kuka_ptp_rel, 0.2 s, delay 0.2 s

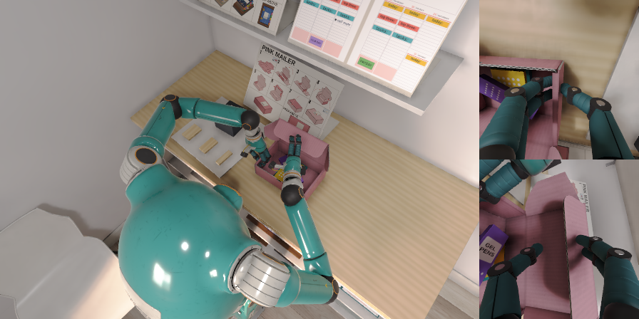R joints 34 27 -36 124 3 -47 40, 505 13 175, 79 58 -21, 26 0 97, 56, tips 0 -34 146, 12 33 146, -12 44 147. L joints 72 53 -61 109 77 -83 -20, 436 117 60, 0 -14 -99, -2 99 -14, 4, tips 0 9 145, 12 -13 147, -12 -12 146. Torso joints 460. Base. Camera -91 -382 1190, 35 42 -84, 66 -74 -9

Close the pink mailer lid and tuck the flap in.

R: GRIP(41.2)
R: SET_middle({middle_x 0.0, middle_y -1.1, middle_z -0.3})
L: GRIP(0.0)
